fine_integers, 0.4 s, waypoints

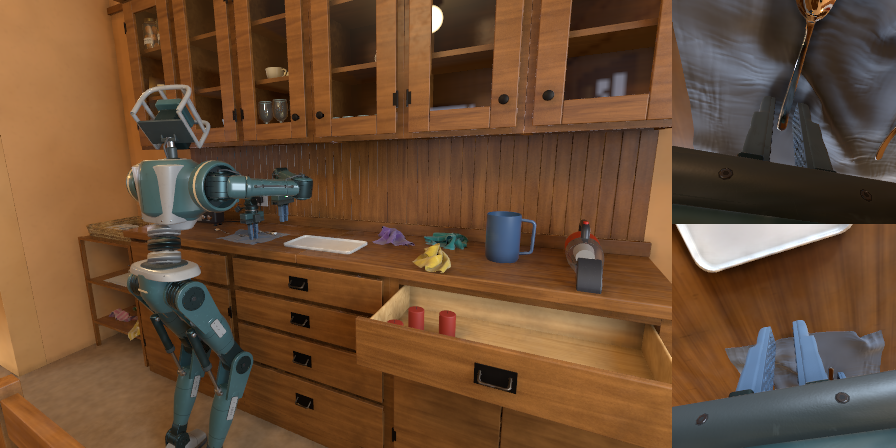R 486 -117 290, 0 0 -100, -100 -4 0, 18. L 429 35 199, 0 0 -100, 100 -8 0, 18. Base. Camera -770 -1289 599, 80 56 -20, 57 -82 -3
48622,-11673,29013,-22670,21705,27,1797,42929,3524,19880,23010,21335,27,1791,0,0,0

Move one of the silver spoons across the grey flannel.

48623,-11673,29013,-22670,21706,26,1797,43026,3704,23323,23006,21337,12,3992,-5,-16,0
